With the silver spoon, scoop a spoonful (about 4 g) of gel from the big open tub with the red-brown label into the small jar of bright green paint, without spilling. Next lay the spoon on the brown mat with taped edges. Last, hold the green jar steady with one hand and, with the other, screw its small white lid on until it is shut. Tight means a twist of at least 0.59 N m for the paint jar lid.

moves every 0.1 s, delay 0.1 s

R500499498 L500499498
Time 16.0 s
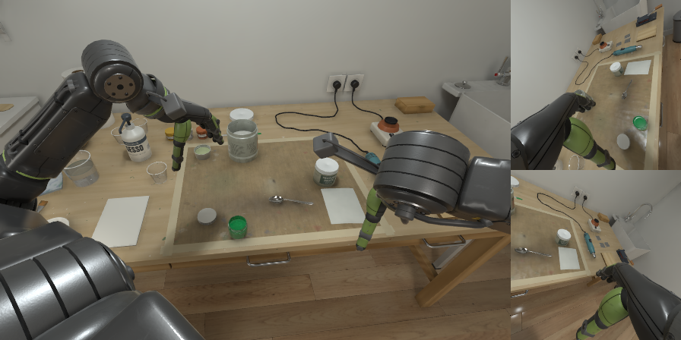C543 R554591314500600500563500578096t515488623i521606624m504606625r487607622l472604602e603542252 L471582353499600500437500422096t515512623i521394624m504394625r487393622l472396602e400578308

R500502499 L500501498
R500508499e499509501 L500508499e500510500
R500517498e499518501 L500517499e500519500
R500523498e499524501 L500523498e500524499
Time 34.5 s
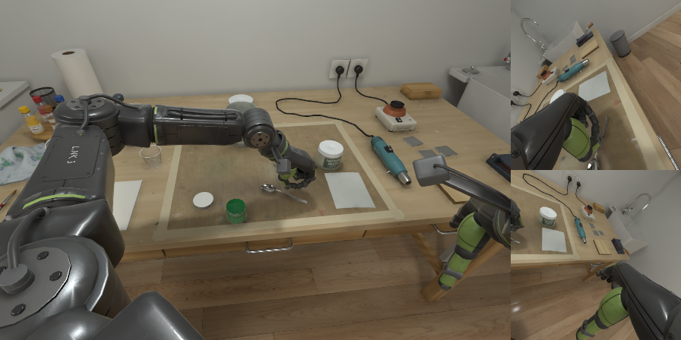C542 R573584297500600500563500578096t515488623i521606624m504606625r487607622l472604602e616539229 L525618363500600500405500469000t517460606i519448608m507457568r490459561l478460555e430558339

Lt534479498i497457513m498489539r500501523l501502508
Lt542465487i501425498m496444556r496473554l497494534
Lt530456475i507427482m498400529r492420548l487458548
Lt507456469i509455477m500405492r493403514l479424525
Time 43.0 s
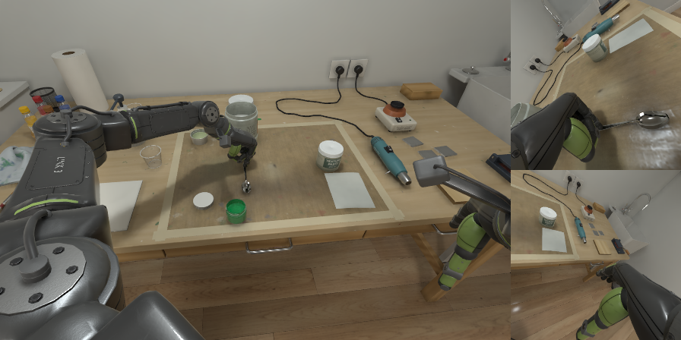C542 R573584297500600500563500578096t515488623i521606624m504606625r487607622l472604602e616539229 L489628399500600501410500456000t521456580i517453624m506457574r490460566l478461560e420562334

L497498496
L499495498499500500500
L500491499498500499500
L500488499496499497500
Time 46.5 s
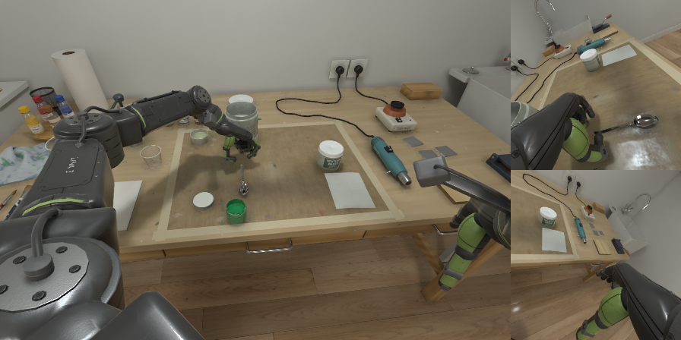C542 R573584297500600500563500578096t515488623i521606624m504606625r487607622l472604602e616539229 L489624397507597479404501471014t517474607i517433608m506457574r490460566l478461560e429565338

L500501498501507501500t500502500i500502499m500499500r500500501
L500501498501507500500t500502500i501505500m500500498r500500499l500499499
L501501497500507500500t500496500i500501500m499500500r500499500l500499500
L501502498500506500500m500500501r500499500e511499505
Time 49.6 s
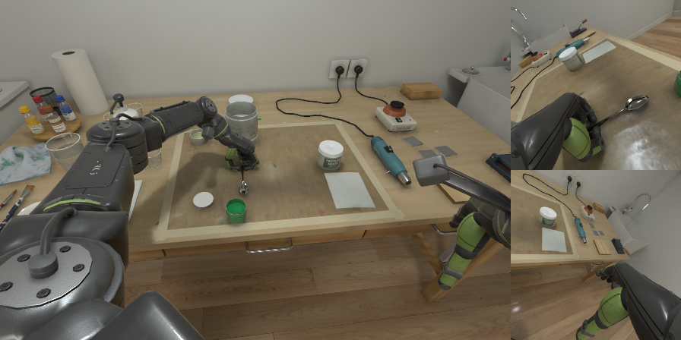C542 R573584298500600500563500578096t515488623i521606624m504606625r487607622l472604602e616539229 L489633396502598480400501491000t518465606i518442607m506457574r490460566l478461560e437569340

Lt499499501i500504501
Lt500502500i499500500
Lt500500499i500500499m500500498r500500498l501500498
Lm500500497r500500497
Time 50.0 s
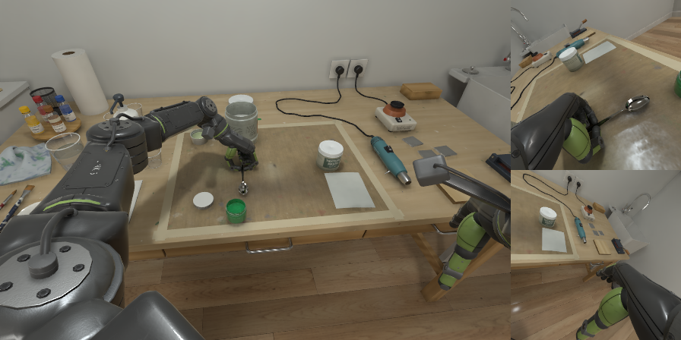C542 R573584298500600500563500578096t515488623i521606624m504606625r487607622l472604602e616539229 L489633396502598480400501491000t518465605i519445607m506457574r490460566l479461560e437569340

Lt500499500i500501500m500500497r500500497l501500497
Lt500499501i500501501m500500497r500500497
hold
Lm500500498r500499498l500499499
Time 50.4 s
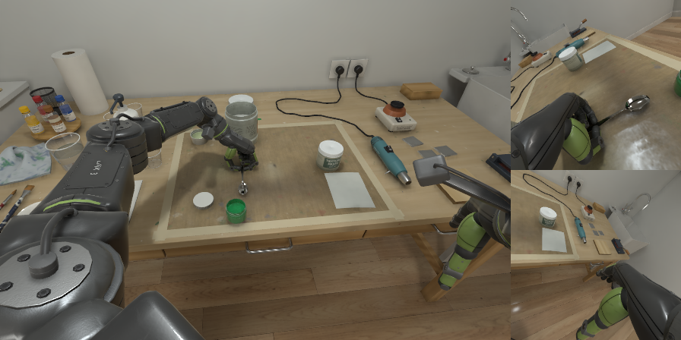C542 R573584297500600500563500578096t515488623i521606624m504606625r487607622l472604602e616539229 L489633396502598480400501491000t518464605i519445606m507456570r490460562l479461556e437569340

L499501498
L499499498
L499496498
L500493498t500498500i500502500l500500499
L500489497
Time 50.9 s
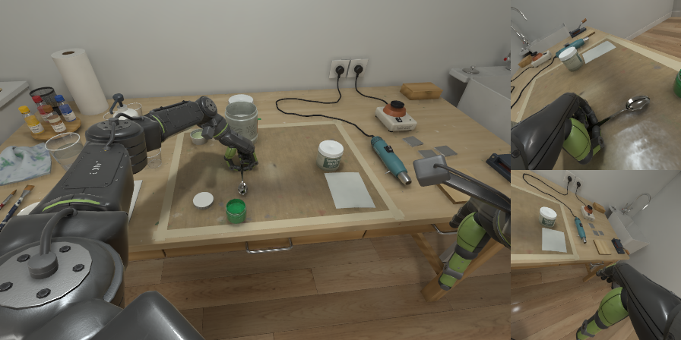C542 R573584297500600500563500578096t515488623i521606624m504606625r487607622l472604602e616539229 L489633396502598480400500491000t518464606i519445607m507456569r490459561l479460555e436568340

L500487496
L500485496
L501482495t500498499
L501479493i500502499
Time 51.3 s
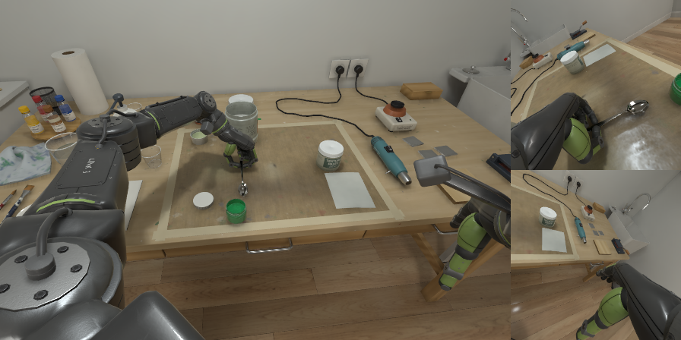C542 R573584297500600500563500578096t515488623i521606624m504606625r487607622l472604602e616539229 L489627395502598480400500491000t518464606i519445608m507457568r490459561l478460555e433566339

L501478491
L501475491
L501472492
L501471493
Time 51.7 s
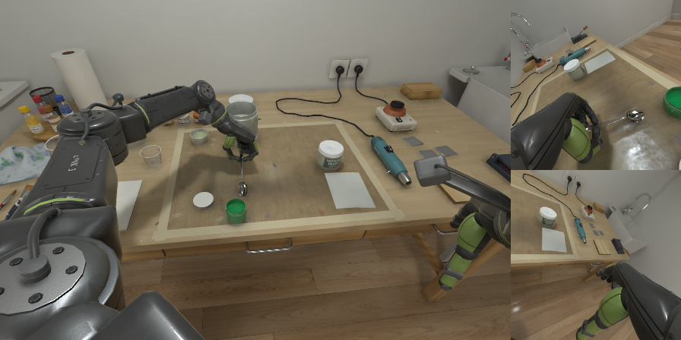C542 R573584297500600500563500578096t515488623i521606624m504606625r487607622l472604602e616539229 L489618392502598480400500491000t517464606i519445608m507457568r490459561l478460555e428562338

L501473494499500500500e495488498
L501479496
L501485497
hold
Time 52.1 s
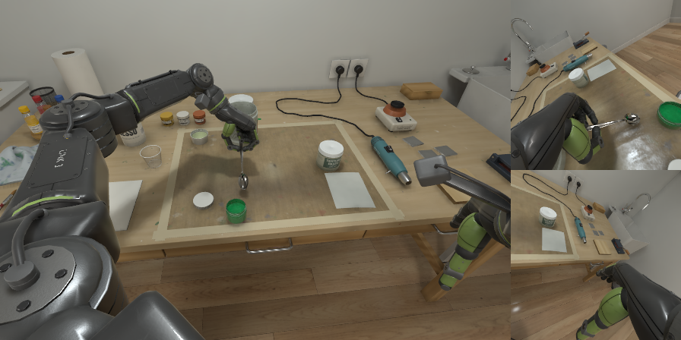C542 R573584297500600500563500578096t515488623i521606624m504606625r487607622l472604602e616539229 L489608390502598479400500491000t517464606i519445608m507457568r490459561l478460555e426558337

L500497499
hold
hold
L500496500501498500500
L499494502501496500500
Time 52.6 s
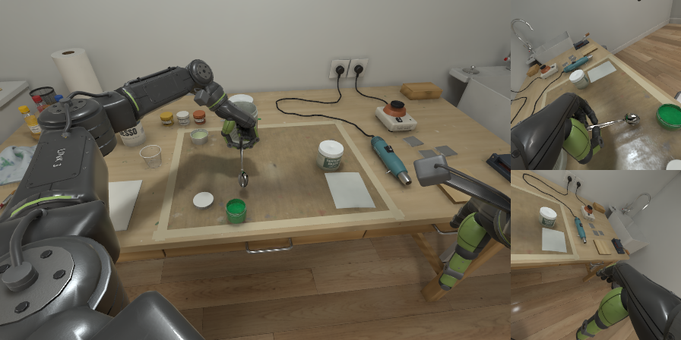C542 R573584297500600500563500578096t515488623i521606624m504606625r487607622l472604602e616539229 L489607390502598479400500491000t517464606i519445608m507457568r490459561l478460555e426558337

L497490504501494500500
L497487507501491500500
L496484510501488501500
L495482512502485501500
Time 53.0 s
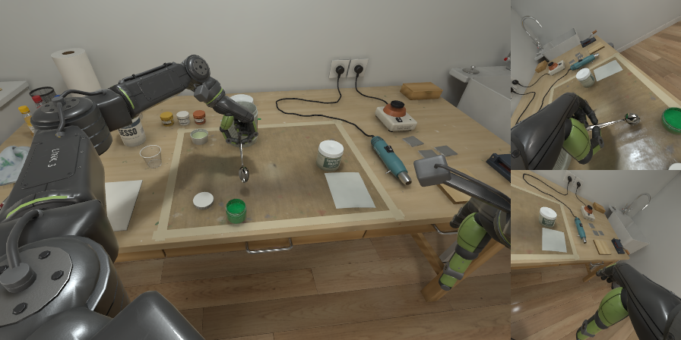C542 R573584297500600500563500578096t515488623i521606624m504606625r487607622l472604602e616539229 L488603392504598481402500482000t517464606i519445608m507457568r490459561l478460555e424557336

L495480513503483501500
L495480513502483501500
L495481514502483501500
L495481515502482501500
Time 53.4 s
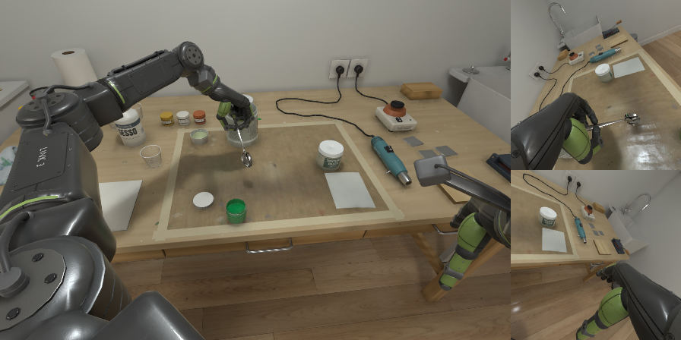C542 R573584297500600500563500578096t515488623i521606624m504606625r487607622l472604602e616539229 L486596399506599484409499458000t517464606i519445608m507456568r490459561l478460555e421554335

L494483514502482502500
L494484514502483502500
L495485514502483502500
L496486514502482502500
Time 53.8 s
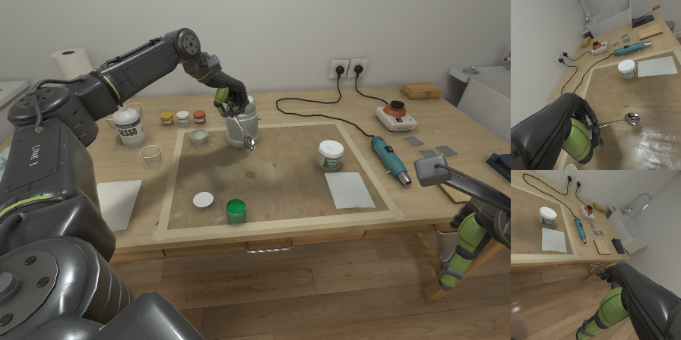C542 R573584297500600500563500578096t515488623i521606624m504606625r487607622l472604602e616539229 L484589406508599489424498435000t517464606i519445608m507456568r490459561l478460555e421552335

L495487514502482502500
L495487514502483502500e505492502
L495487514502483502500
L495487514501482502500
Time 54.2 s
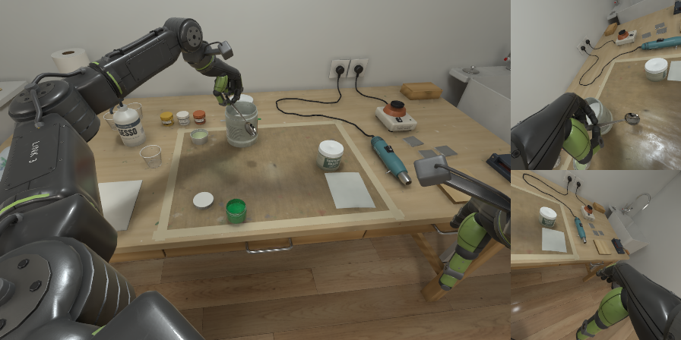C542 R573584297500600500563500578096t515488623i521606624m504606625r487607622l472604602e616539229 L481583414507600493447498415000t517464606i519445608m507456568r490459561l478460555e423548336

L495488514501482502500
L495489514501483502500
L495490514501483502500
L495492514501482502500
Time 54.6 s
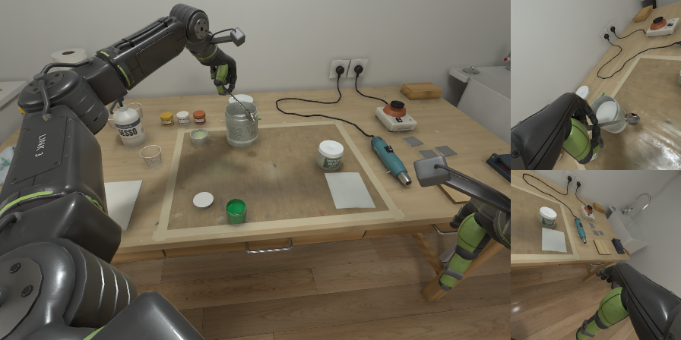C542 R573584297500600500563500578096t515488623i521606624m504606625r487607622l472604602e616539229 L478579421506600496471498404000t517464606i519445608m507456568r490459561l478460555e428546338

L495493514501482503500
L495493514500483503500
L495494514500483502500
L495496514500482502500
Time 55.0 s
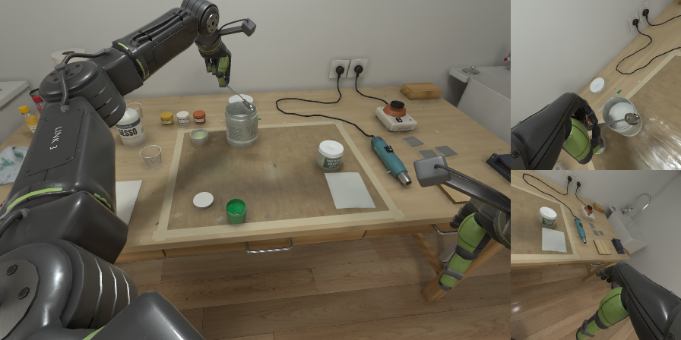C542 R573584297500600500563500578096t515488623i521606624m504606625r487607622l472604602e616539229 L476576428503600497498497400000t517464606i519445608m507456568r490459561l478460555e437544341

L496498513500484502500
L497500511500486502500
L497502508500489502500
L497502506501492502500
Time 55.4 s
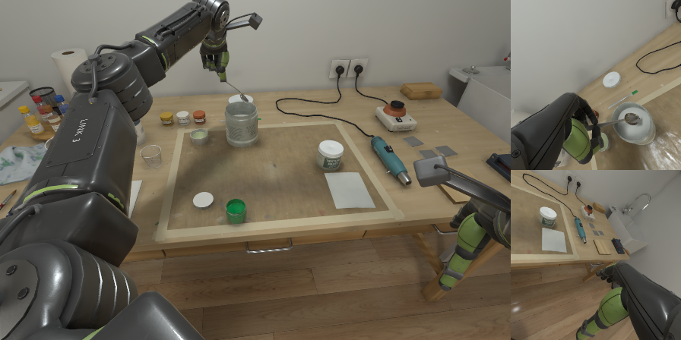C542 R573584297500600500563500578096t515488623i521606624m504606625r487607622l472604602e616539229 L474577434502600496522496402000t517464606i519445608m507456568r490459561l478460555e448542343

L498502503501495501500
L499501500
L499500499500499500500
hold
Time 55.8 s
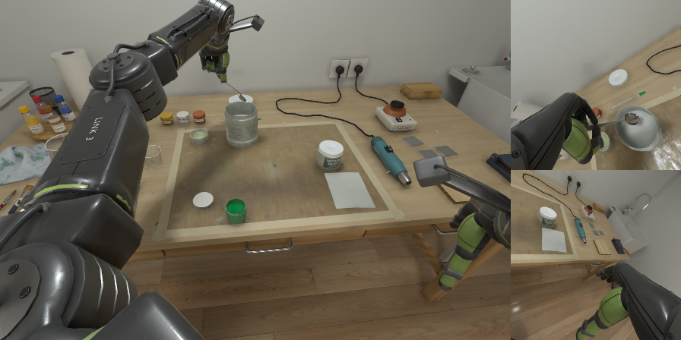C542 R573584297500600500563500578096t515488623i521606624m504606625r487607622l472604602e616539229 L473578435501600497528497404000t517464606i519445608m507456568r490459561l478460555e450542343

hold
L501498498
hold
hold
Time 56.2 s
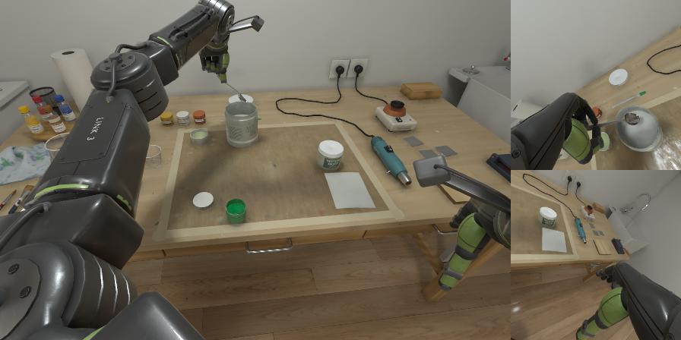C542 R573584297500600500563500578096t515488623i521606624m504606625r487607622l472604602e616539229 L473578435501600497528497404000t517464606i519445608m507456568r490459561l478460555e450542343

L501502498500500502500
L503508498500499504500
L506515497499498506500
L508520497499498507500e516506503
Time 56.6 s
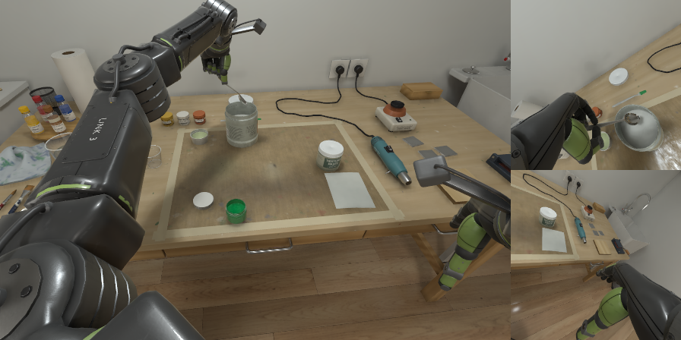C542 R573584297500600500563500578096t515488623i521606624m504606625r487607622l472604602e616539229 L474581435497600496530497405000t517464606i519445608m507456568r490459561l478460555e453544344

L509522497499499507500e516507502
L508522497499499507500e517509501
L506519498500499505500e515509502
L504515498500499502500
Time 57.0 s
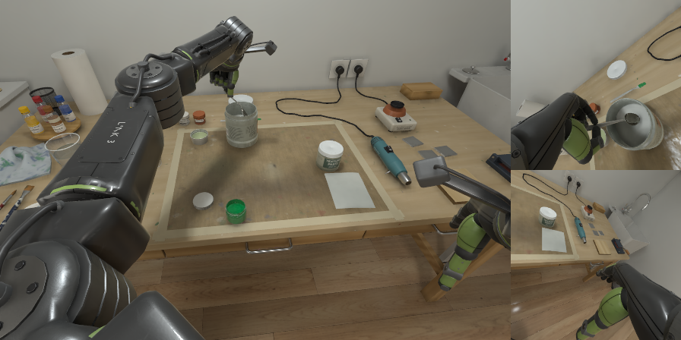C542 R573584297500600500563500578096t515488623i521606624m504606625r487607622l472604602e616539229 L477591435487599494532498405000t517464606i519445608m507456568r490459561l478460555e458546344

L503513498
L502513498
L503512499
L504510499
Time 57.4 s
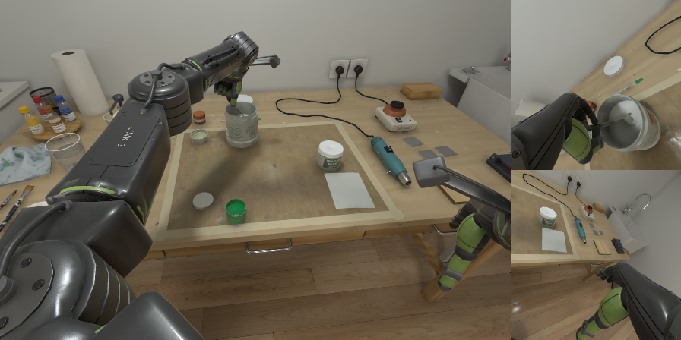C542 R573584297500600500563500578096t515488623i521606624m504606625r487607622l472604602e616539229 L478598435485599494533499405000t517464606i519445608m507456568r490459561l478460555e461551345

L505507499
L504504499500500499500
L503502499
L502501498501501498500
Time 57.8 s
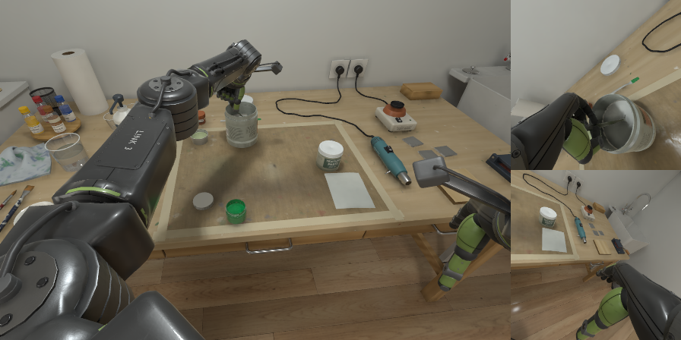C542 R573584297500600500563500578096t515488623i521606624m504606625r487607622l472604602e616539229 L480602436486599494533498405000t517464606i519445608m507456568r490459561l478460555e463552345

L497499498501501493500
L491497498500501488500
L489496499500501484500
L488496499500501482500t501497499
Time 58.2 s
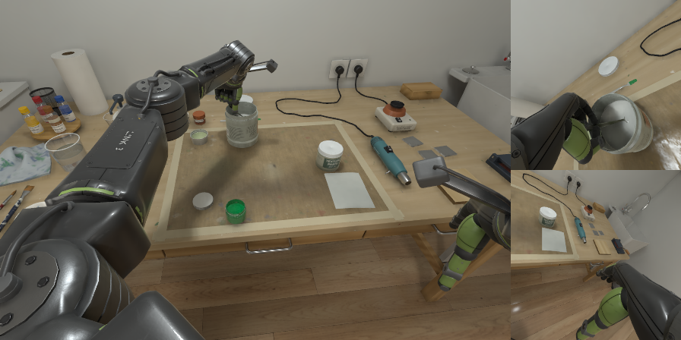C542 R572584297500600500563500578096t515488623i521606624m504606625r487607622l472604602e616539229 L478602436499600494531495405000t517464606i519445608m507457568r490459561l478460555e452552344

L488495498500501481500
L489495498501501481500
L489497498501501482500
L489499498500501482500
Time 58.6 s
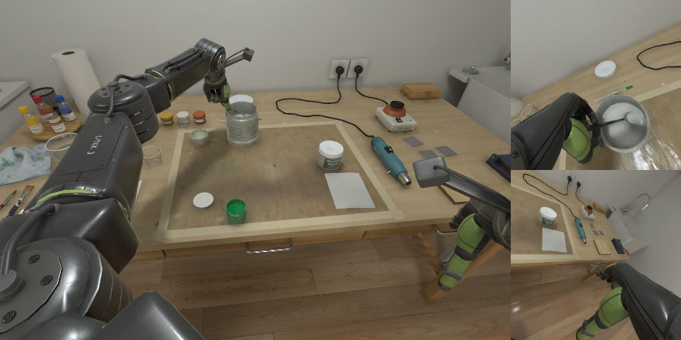C542 R573584297500600500563500578096t515488623i521606624m504606625r487607622l472604602e616539229 L475601436527596495527488404000t518464607i519445608m507457568r490459561l478460555e440555342

L489500498500500481500
L490500497501500481500
L492500497503500481500
L494501497504500481500
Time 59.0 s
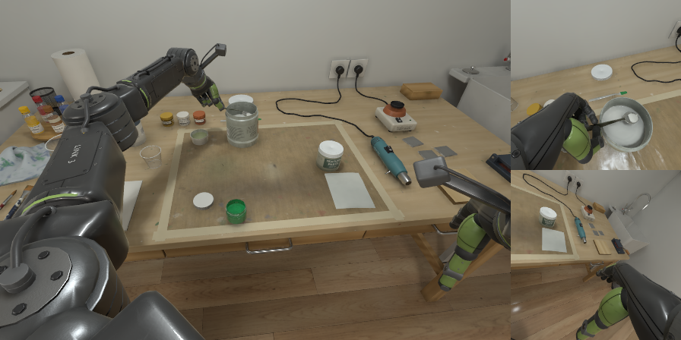C542 R573584297500600500563500578096t515488623i521606624m504606625r487607622l472604602e616540229 L471601436552585496522482404000t518464607i519445608m507457568r490459561l478460555e430559339

L495503497503500482500
L497503497503500482500
L497501498503500483500
L496499498503500485500e494507497
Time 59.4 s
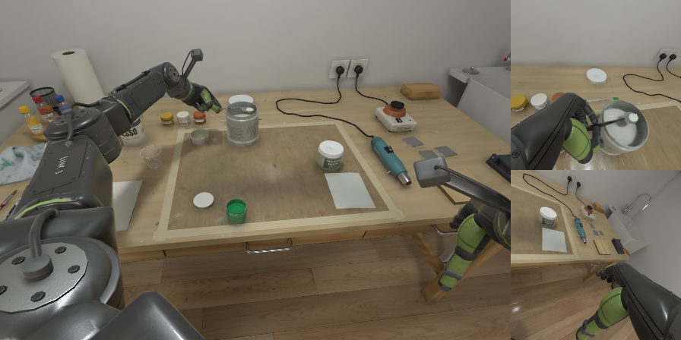C542 R573584297500600500563500578096t515488623i521606624m504606625r487607622l472604602e616540229 L470602435574568500517482403000t518464607i519445608m507457568r490459561l478460555e425564336

L494496497502499489500
L493493497502499493500
hold
L499498498500500499500
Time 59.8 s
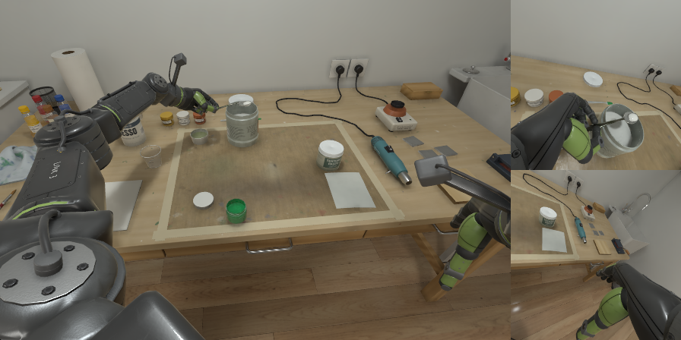C542 R573584297500600500563500578096t515488623i521606624m504606625r487607622l472604602e616539228 L468600435583556503515483403000t518464607i519445608m507457568r490459561l478460555e422565334

hold
hold
hold
hold
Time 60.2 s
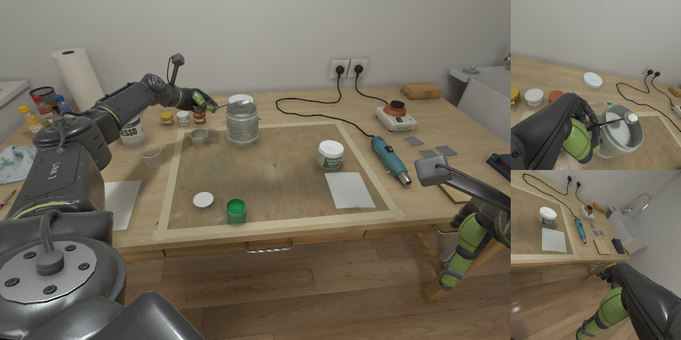C542 R573584297500600500563500578096t515488623i521606624m504606625r487607622l472604602e616539228 L468600435583556502515483403000t518464607i519445608m507457568r490459561l478460555e422565334

hold
L500497495500502500500
L500496492500503500500
L500496487500505500500
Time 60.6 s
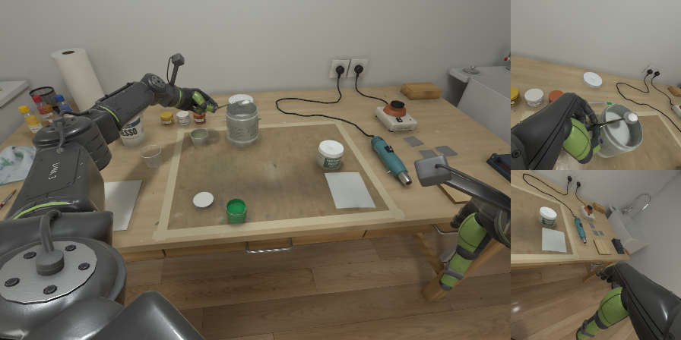C542 R573584297500600500563500578096t515488623i521606624m504606625r487607622l472604602e616539228 L468600434583556501513483402000t518464607i519445608m507457568r490459561l478460555e421565334

L501496483500507499500
L500495478499509499500
L500495473499511500500
L499496470499512500500t501497498
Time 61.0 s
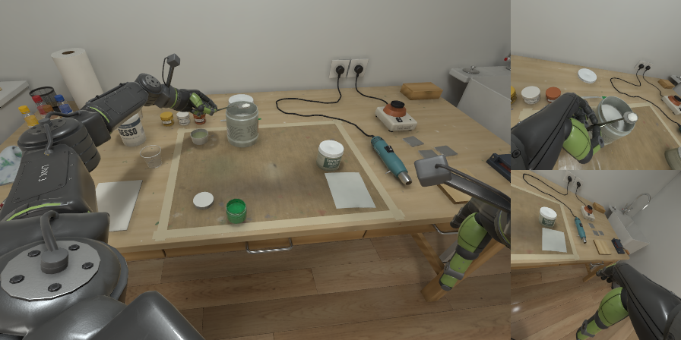C542 R573584297500600500563500578096t515488623i521606624m504606625r487607622l472604602e616539229 L468598426583555491501482402000t518464607i519445608m507457568r490459561l478460555e415563331

L500498468499513500500m500500499
L500500468500514499500i501503499r500500499
L500502468499514499500
L500504469499513500500t500496498l500500499
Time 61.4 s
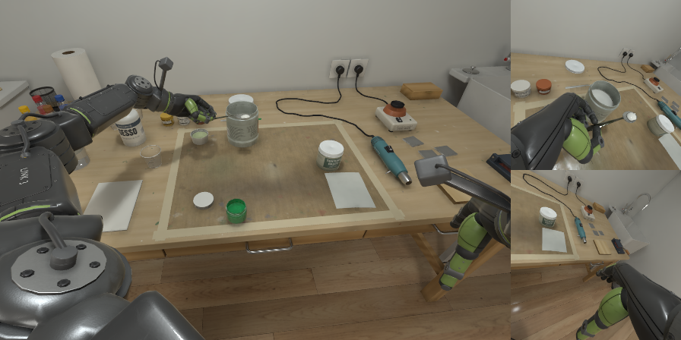C542 R573584297500600500563500578096t515488623i521606624m504606625r487607622l472604602e616539229 L468599412579555475482481403000t518464607i519445608m507456567r490459560l478460555e409562326

L500505468499513500500
L500506468499514500500
L500507468499514500500
L501509469499513500500
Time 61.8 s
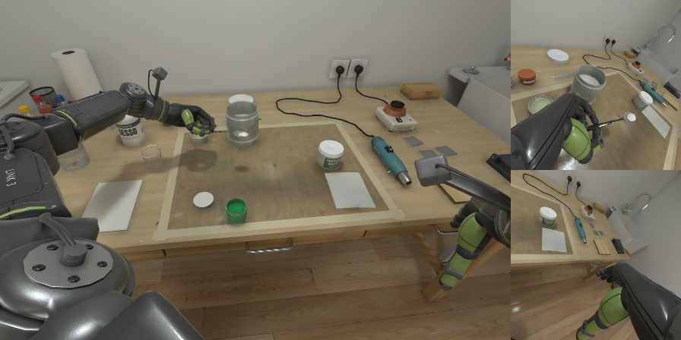C542 R573584297500600500563500578096t515488623i521606624m504606625r487607622l472604602e616539229 L468602398572555458463480409000t518464607i519446608m507456567r490459560l478460554e406560323

L500510469499513500500
L500511469499513500500
L500512470499512500500
L500514472500512500500
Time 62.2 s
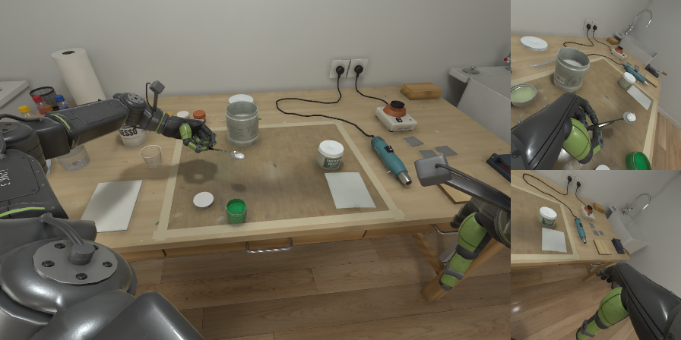C542 R573584297500600500563500578096t515488623i521606624m504606625r487607622l472604602e616539229 L468607384563554444446479418000t518464607i519446608m507456567r490459560l478460554e404559321

L501515473500511500500
L501515476499510500500
L501514480499508500500
L501512485500506500500
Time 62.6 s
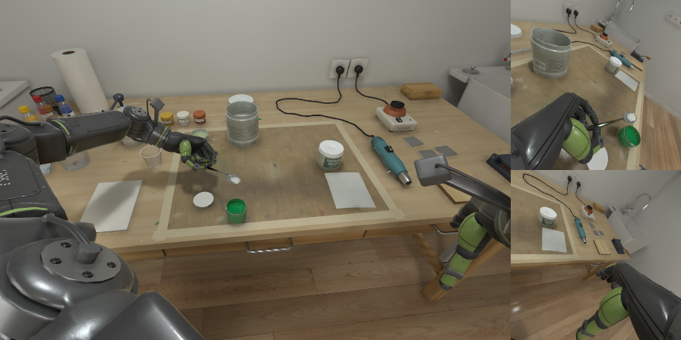C542 R573584297500600500563500578096t515488623i521606624m504606625r487607622l472604602e616539229 L468613374554554436435479427000t518464607i519446608m507456567r490459560l478460554e403559321

L500509489500504500500
L500506493
L500503496500501500500
L500501498
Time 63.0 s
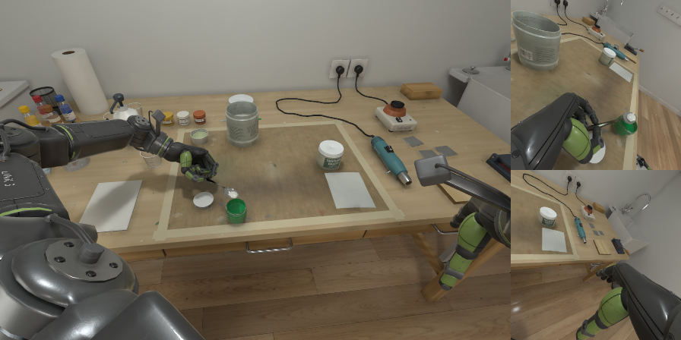C542 R573584297500600500563500578096t515488623i521606624m504606625r487607622l472604602e616539229 L467618370550554432430478432000t518464607i519446608m507456567r490459560l478460554e403560321

hold
hold
hold
L500495499502500503500
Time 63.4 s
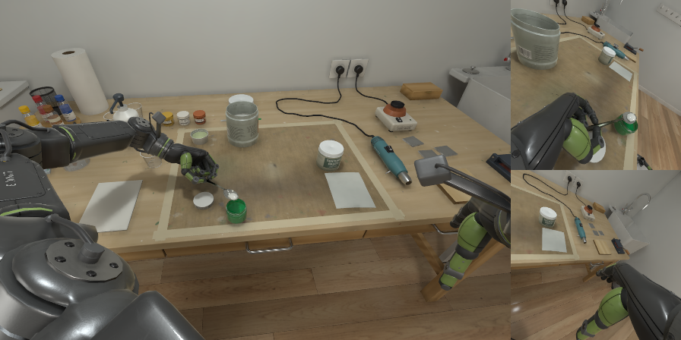C542 R573584297500600500563500578096t515488623i521606624m504606625r487607622l472604602e616539229 L467619369550554432430478432000t518464607i519446608m507456567r490459560l478460554e404560321

L500491499505501506500
L500488499507501510500
L501486498509501512500
L502484497510502513500
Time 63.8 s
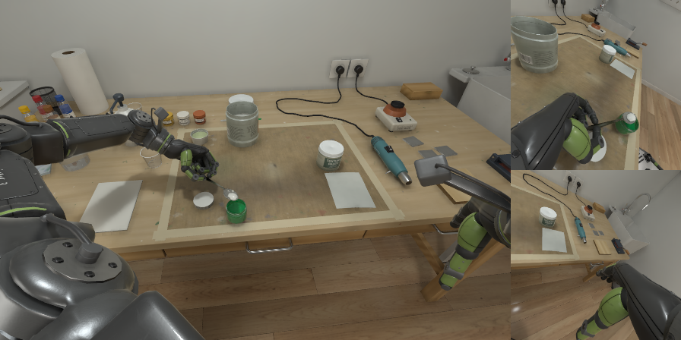C542 R573584297500600500563500578096t515488623i521606624m504606625r487607622l472604602e616539229 L467616369542564436432476431000t518464607i519446608m507456567r490459560l478460554e401555319

L503483497511502514500
L504484497511501514500t501496498
L504485496511501513500i500503498m500499499r500499499
L505485494511501512500t501495497i500504498
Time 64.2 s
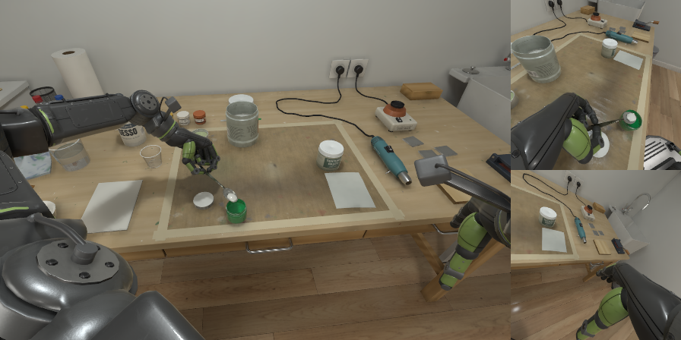C542 R573584297500600500563500578096t515488623i521606624m504606625r487607622l472604602e616539229 L468610369525581447436473428000t518464607i519446608m507456567r490459560l478460554e398550316

L506485494512500512500m500499498r500499498l500499499
L507486493512500513500
L508487492511500513500
L508487492511501513500
